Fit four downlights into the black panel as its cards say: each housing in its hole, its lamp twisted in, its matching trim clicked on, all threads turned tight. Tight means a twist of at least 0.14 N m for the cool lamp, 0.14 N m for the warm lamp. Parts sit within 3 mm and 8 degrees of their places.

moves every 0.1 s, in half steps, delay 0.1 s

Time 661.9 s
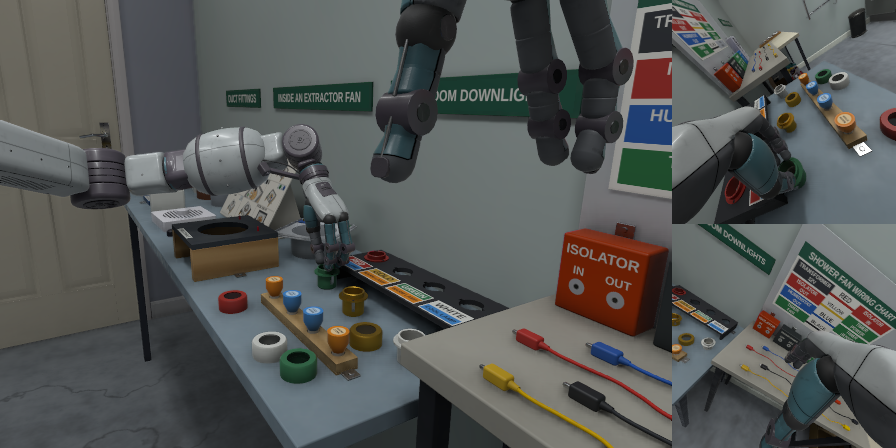C515 R522506318500600500586500551119t521486652i530630654m506630655e460458196 L494579478502600499442501582019t522464653i530424655m506424654e373540495

Lt499500500i500507500m500505501
Li500504500
Li500501499m500505500
Li500499499m500505500
Lm500504500
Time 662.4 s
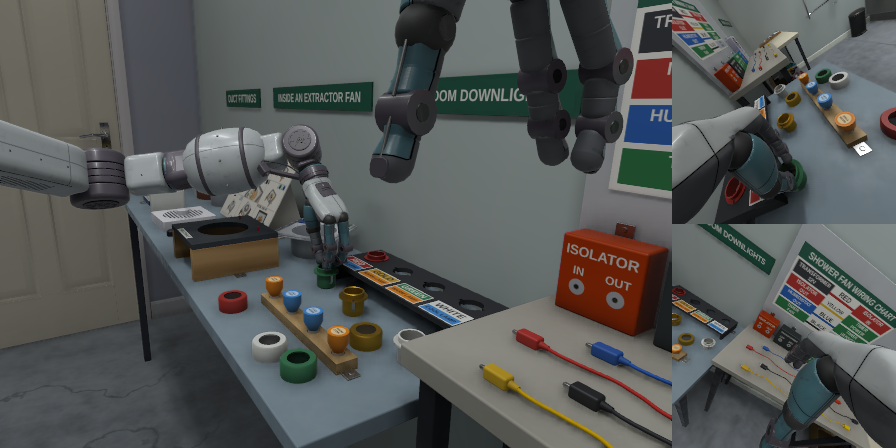C515 R522506318500600500586500551119t521486652i530630654m506630655e460458196 L494579478502600500442501582013t521464654i530429655m506433654e373540495

Lt501493499i500505499m500499500
Lt501489497i500508498m500499499
L500508500499500502500t501486496i499510497m500500499
hold
hold
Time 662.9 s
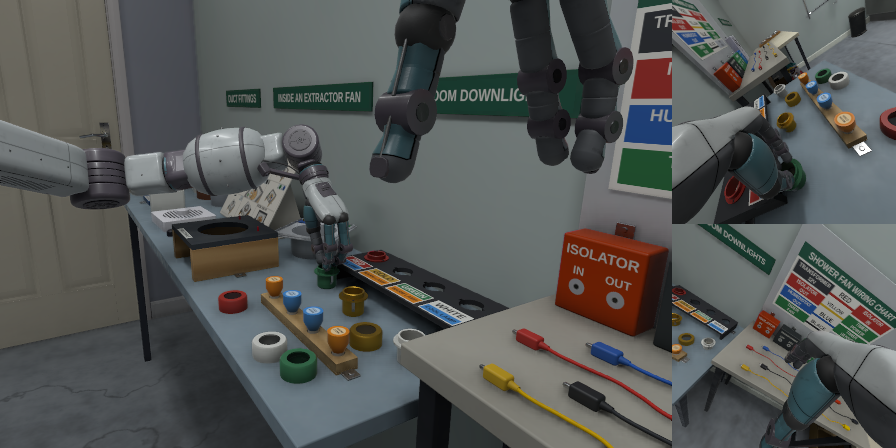C515 R522506318500600500586500551119t521486652i530630654m506630655e460458196 L494579478501600500442501582011t520462653i530428655m506434653e373540495

L500502500
L500500500e498492504
L500498500
hold
hold
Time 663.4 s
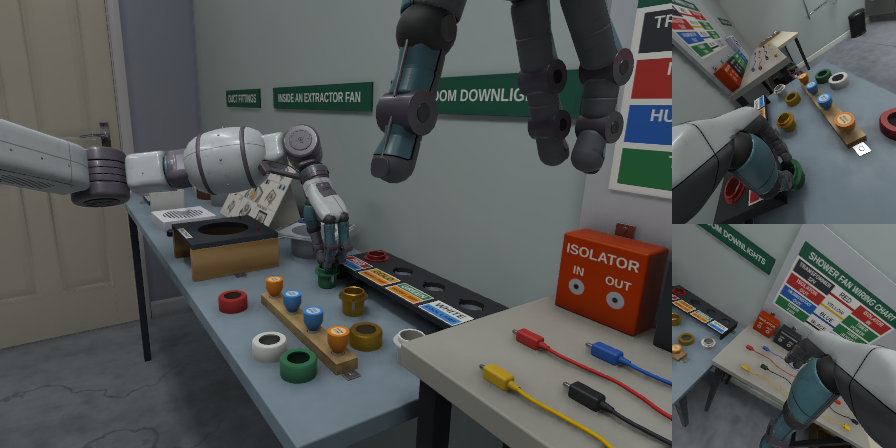C515 R522506318499600500586501551119t521486652i530630654m506630655e460458196 L494579478501600499442501582010t519462653i530427656m506434653e373539495

hold
hold
L498496499
L496494498
L495490497t503489498i500510497
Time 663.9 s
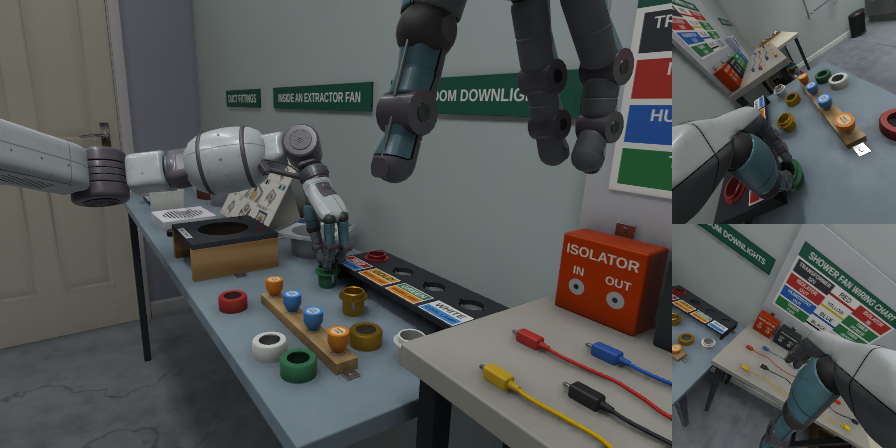C515 R522506318499600500586501551119t521486652i530630654m506630655e460458196 L494578478501600500442501582010t519462653i530427656m506434653e372539495

L495488497t503493499i500508498m500498501
L496488498t502495499i500507498
L498490499t502494499
L498494499t502493498i500508497
Lt502491498i499509497m500501500
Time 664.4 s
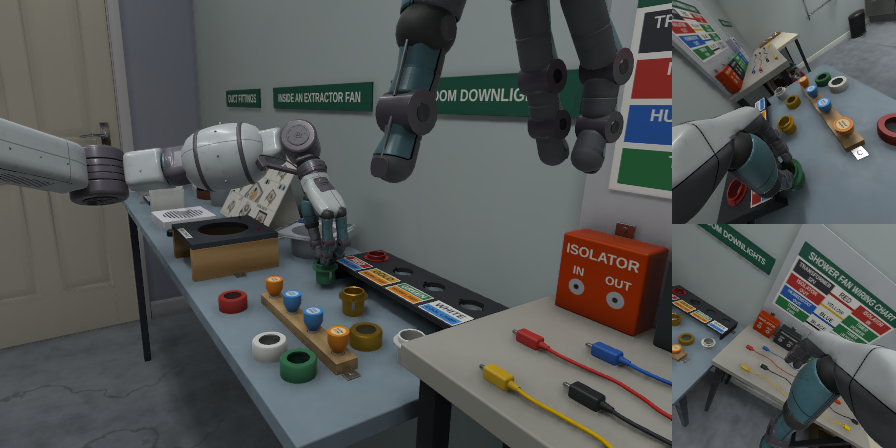C515 R522506318499600500586500551119t521486652i530630654m506630655e460458196 L493576478501600500442501582011t520462653i530428656m506433654e372538496

Lt502490498
Lt502489497i499510496
Lt502487496i500511496m500501499
L501486498
L504466497t503488497
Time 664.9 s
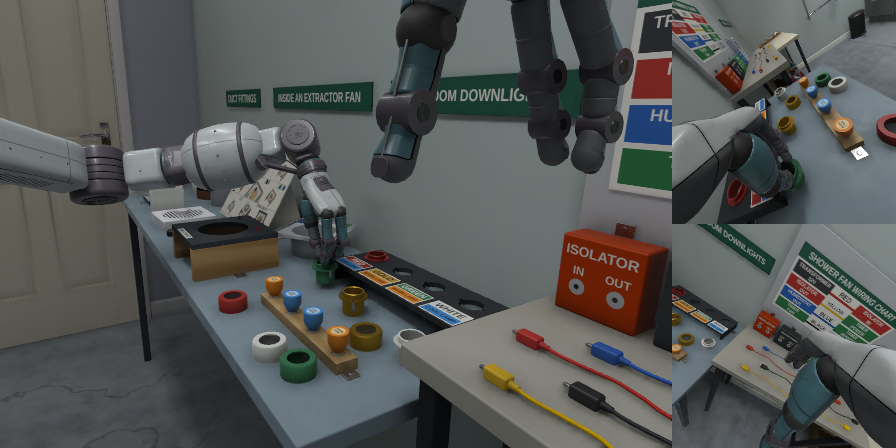C515 R522506318499600500586500551119t521486652i530630654m506630655e460458196 L493576478501600500442501582010t519461653i530427656m506434653e372538496

L515448492
L533446481
L558458468502498501500
L584480454
L601496447502498501500e596492469
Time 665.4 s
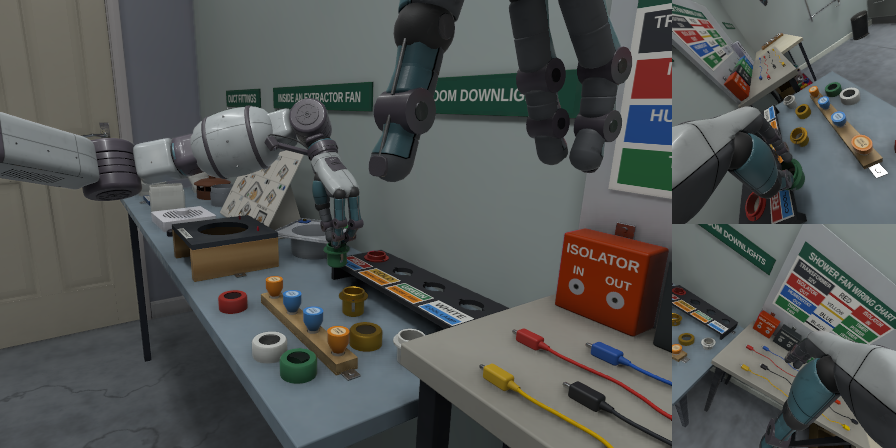C515 R522506318500600500586500551119t521486652i530630654m506630655e460458197 L504565472501600500442500581010t519461653i531428656m506435652e384535493

L605500443502498501500
L606498446503496499500
L604500445
L604500445501496498500
L602500445e594482446
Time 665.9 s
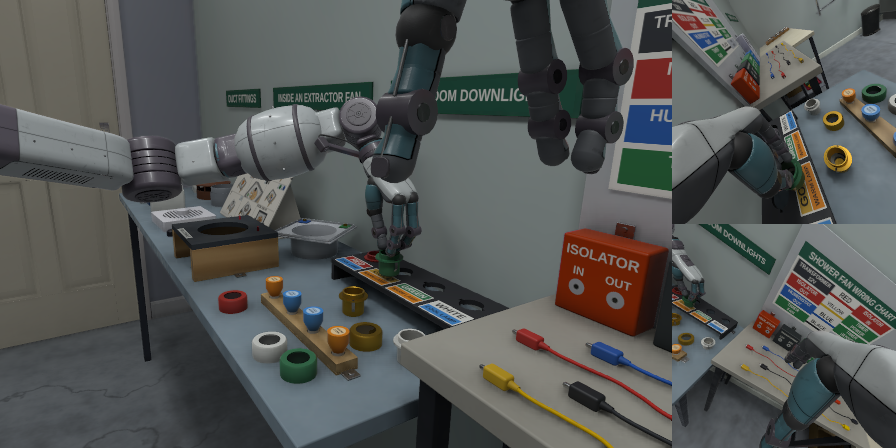C515 R522506318500600500586501551119t521486652i530630654m506630655e460458197 L528565460500600501440499580010t519461653i531428656m506435653e405533485

L589502452503498499500e581478450
L570500462503498499500
L543500475
L519498490
hold
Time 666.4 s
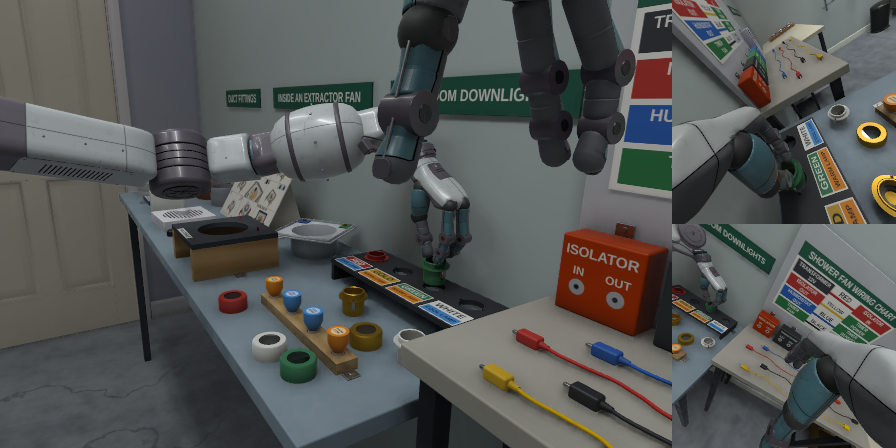C515 R522506318499600500586501551119t521486652i530630654m506630655e460458196 L545565450499600501439498579010t519461653i531428656m506435653e423529473

hold
hold
L501508503497496501500
L502514505495492502500
L502522505494490503500
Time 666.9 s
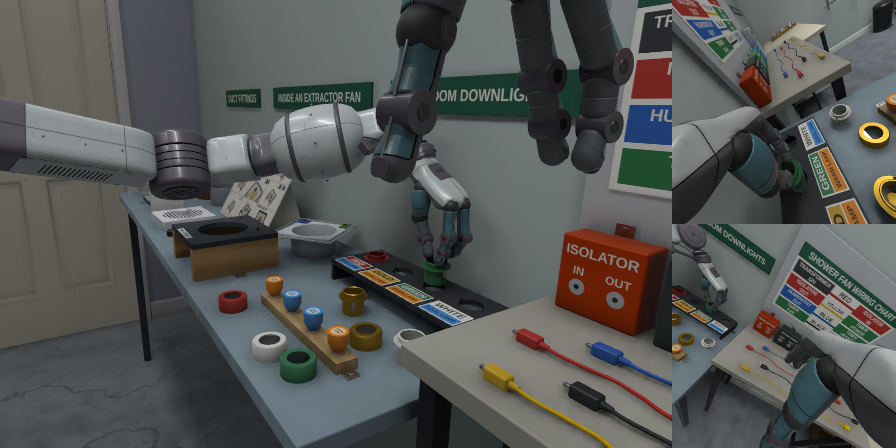C515 R522506318500600500586500551119t521486652i530630654m506630655e460458196 L545566450499600500437499578010t519461653i531428656m506435653e424530473

L501524503
L500530500
L500532500
L500534500
L500532500
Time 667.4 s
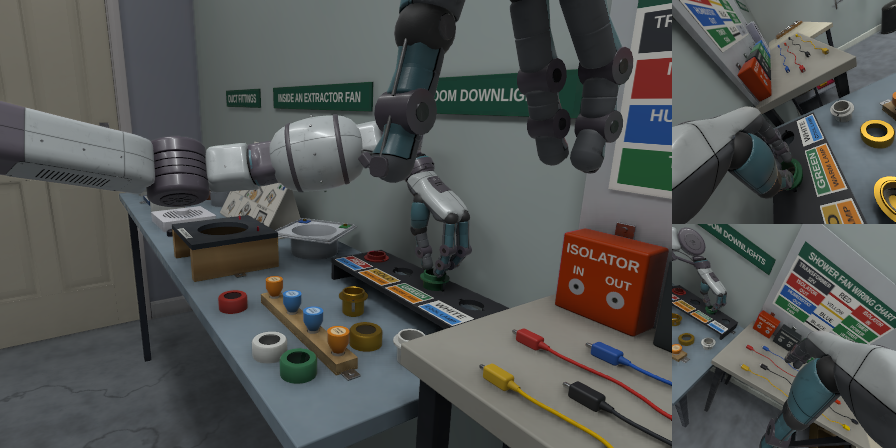C515 R522506318500600500586500551119t521486652i530630654m506630655e460458196 L545572451498600498435500576010t519461653i531428656m506435653e423533472

L502524501
L502512501
hold
hold
L500514500
